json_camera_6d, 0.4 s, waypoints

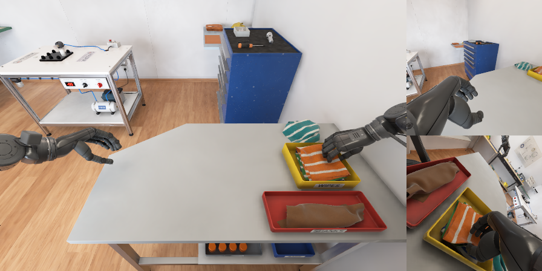R 490 86 668, 4 63 77, -100 1 4, 24, tips 15 27 124, 21 66 126, 4 67 125, -12 67 122, -28 69 109. L -271 53 535, 65 53 54, -14 79 -60, 35, tips 15 -22 125, 21 -72 125, 4 -72 125, -12 -73 122, -27 -75 109. Base. Head 0 40. Camera 574, 0 -73 -68
{"right": {"position": [0.490, 0.086, 0.668], "rotation": [-0.014, 0.774, -0.633, -0.999, 0.013, 0.038], "gripper": 0.024, "thumb": [0.015, 0.027, 0.124], "index": [0.021, 0.066, 0.126], "middle": [0.004, 0.067, 0.125], "ring": [-0.012, 0.067, 0.122], "little": [-0.028, 0.069, 0.109]}, "left": {"position": [-0.271, 0.053, 0.535], "rotation": [0.746, -0.315, -0.586, -0.139, 0.788, -0.600], "gripper": 0.035, "thumb": [0.015, -0.022, 0.125], "index": [0.021, -0.072, 0.125], "middle": [0.004, -0.072, 0.125], "ring": [-0.012, -0.073, 0.122], "little": [-0.027, -0.075, 0.109]}, "base": [0.000, 0.000, 0.000], "head": [0.001, 0.697]}

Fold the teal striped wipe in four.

{"right": {"position": [0.470, 0.033, 0.607], "rotation": [-0.067, 0.729, -0.682, -0.995, 0.000, 0.097], "gripper": 0.025, "thumb": [0.015, 0.027, 0.124], "index": [0.021, 0.066, 0.126], "middle": [0.004, 0.067, 0.125], "ring": [-0.013, 0.066, 0.122], "little": [-0.028, 0.069, 0.109]}, "left": {"position": [-0.271, 0.053, 0.535], "rotation": [0.745, -0.315, -0.587, -0.139, 0.788, -0.599], "gripper": 0.036, "thumb": [0.015, -0.021, 0.125], "index": [0.021, -0.072, 0.125], "middle": [0.004, -0.072, 0.125], "ring": [-0.012, -0.073, 0.122], "little": [-0.027, -0.075, 0.109]}, "base": [0.000, 0.000, 0.000], "head": [0.001, 0.697]}
